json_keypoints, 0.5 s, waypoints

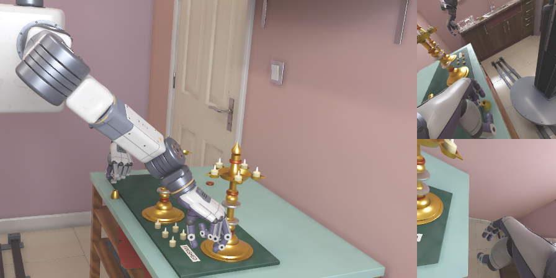R 378 -521 933, 0 0 -100, 86 -50 0, 34, tips 15 22 124, 24 71 125, 6 72 126, -10 40 66, -21 39 60. L 323 156 850, -23 -1 -97, -1 100 -1, 24, tips 16 -20 107, 16 -74 108, 7 -43 74, -10 -40 66, -21 -39 60. Base. Camera -83 -1474 1440, 41 88 -24, 91 -40 8
{"right": {"points": [378.3, -521.5, 1053.2, 354.9, -507.4, 933.3, 401.7, -534.6, 933.2], "thumb": [15.0, 22.4, 124.5], "index": [23.7, 71.1, 125.3], "middle": [6.2, 71.8, 125.6], "ring": [-9.9, 40.4, 65.9], "little": [-21.5, 39.0, 59.6]}, "left": {"points": [349.8, 157.0, 966.8, 322.7, 178.1, 849.8, 322.9, 134.2, 850.0], "thumb": [16.0, -19.7, 106.7], "index": [16.4, -73.9, 107.9], "middle": [6.6, -43.3, 73.7], "ring": [-9.6, -40.2, 66.2], "little": [-21.4, -39.1, 59.9]}, "base": [0.0, 0.0, 0.000]}

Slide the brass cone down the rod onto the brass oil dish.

{"right": {"points": [378.3, -521.5, 1053.2, 355.0, -507.4, 933.3, 401.7, -534.6, 933.2], "thumb": [15.1, 21.9, 124.5], "index": [23.7, 71.7, 125.3], "middle": [6.3, 72.0, 125.6], "ring": [-9.9, 40.5, 66.0], "little": [-21.3, 38.9, 59.6]}, "left": {"points": [362.4, 131.9, 940.5, 335.5, 153.3, 823.5, 335.7, 109.3, 823.6], "thumb": [15.9, -18.9, 106.2], "index": [16.5, -73.5, 108.0], "middle": [6.6, -43.4, 73.8], "ring": [-9.6, -39.6, 66.2], "little": [-21.3, -39.1, 60.0]}}
